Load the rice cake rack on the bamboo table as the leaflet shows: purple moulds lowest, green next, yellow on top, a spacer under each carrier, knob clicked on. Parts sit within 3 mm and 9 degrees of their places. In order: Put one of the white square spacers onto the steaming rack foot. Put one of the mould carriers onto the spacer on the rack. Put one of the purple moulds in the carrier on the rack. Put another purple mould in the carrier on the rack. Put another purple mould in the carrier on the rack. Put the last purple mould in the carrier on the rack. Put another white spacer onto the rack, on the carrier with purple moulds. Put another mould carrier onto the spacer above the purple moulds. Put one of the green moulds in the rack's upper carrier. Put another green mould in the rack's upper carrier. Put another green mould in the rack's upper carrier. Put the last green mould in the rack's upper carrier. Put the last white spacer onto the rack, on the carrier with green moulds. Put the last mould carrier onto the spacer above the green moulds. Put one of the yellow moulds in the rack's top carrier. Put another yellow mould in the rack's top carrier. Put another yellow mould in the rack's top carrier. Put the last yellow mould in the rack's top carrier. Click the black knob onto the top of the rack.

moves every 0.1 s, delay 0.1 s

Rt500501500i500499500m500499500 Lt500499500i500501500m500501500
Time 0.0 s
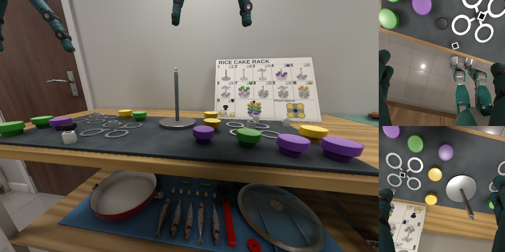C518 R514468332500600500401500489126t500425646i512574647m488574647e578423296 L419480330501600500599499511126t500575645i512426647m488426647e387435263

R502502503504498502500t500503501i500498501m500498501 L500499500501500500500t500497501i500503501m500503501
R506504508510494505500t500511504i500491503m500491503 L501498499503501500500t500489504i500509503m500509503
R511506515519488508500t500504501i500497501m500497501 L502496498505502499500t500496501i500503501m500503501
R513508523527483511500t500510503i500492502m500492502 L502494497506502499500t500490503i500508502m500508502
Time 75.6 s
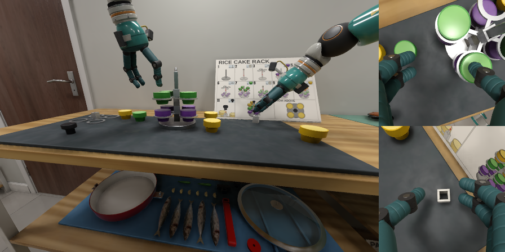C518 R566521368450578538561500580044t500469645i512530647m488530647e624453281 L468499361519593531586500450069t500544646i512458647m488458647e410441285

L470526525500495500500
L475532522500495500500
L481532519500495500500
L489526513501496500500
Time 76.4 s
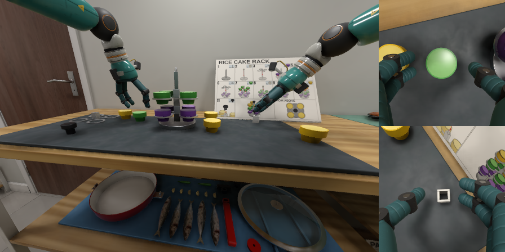C518 R566521368450578538561500580044t500469645i512530647m488530647e624453281 L454517375516593533591499459069t500544646i512458647m488458647e410454289

hold
Lt500496500i500504500m500504500
L500505500t500495500i500505500m500505500
L500511500t500495500m500505500
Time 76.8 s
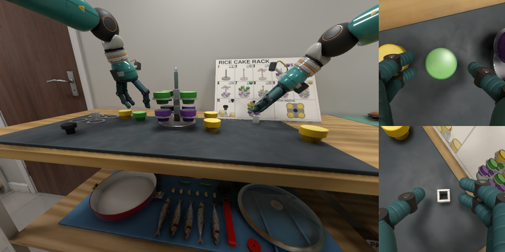C518 R566521368450578538561500580044t500469645i512530647m488530647e624453281 L454517375516593534591499459066t500542646i512459647m488459647e410454289

L500515500499500501500t500495500i500505500m500505500
L500515500t500495500i500505500m500505500
L500513500t500495500i500505500m500505500
L499509500t500495500i500505500m500505500
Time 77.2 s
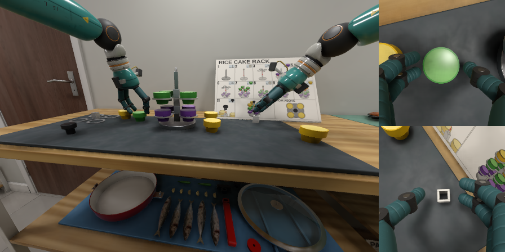C518 R566521368450578538561500580044t500469645i512530647m488530647e624453281 L454524375515593533591500459054t500536646i512465647m488465647e411457290

Lt500495500i500505500m500505500
L500501500t500495500i500506500m500505500
Lt500498500i500506500m500505500
Lt500498499i500502499m500502499
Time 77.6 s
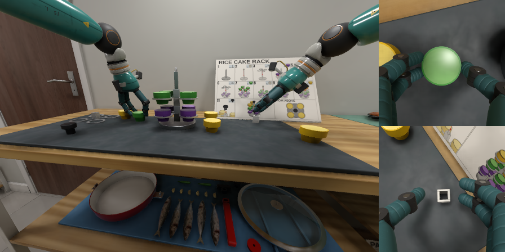C518 R566521368450578538561500580044t500469645i512530647m488530647e624453281 L454525375515593533591500459046t500532646i512469647m488469647e411458290

Lt500494499i500504499m500503499
Lt500490497i500505498m500505498
Lt500489498i500506499m500506499
L500498500i500507499m500507499
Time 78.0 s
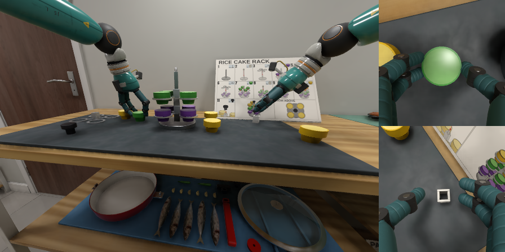C518 R566521368450578538561500580044t500469645i512530647m488530647e624453281 L454525375515593533591500459044t500531645i512470647m488470646e411458290

L500491500e501492499
L501481500t500491498i500508498
L506467502501503500500
L511458503500506500500
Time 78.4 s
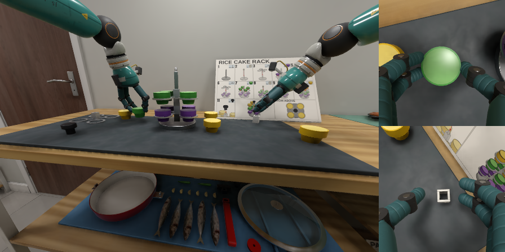C518 R566521368450578538561500580044t500469645i512530647m488530647e624453281 L455520375515593533591500459044t500531645i512470647m488470647e411455290

L518454504500507500500
L526457505500507500500
L534463506500508500500
L539467505500508500500
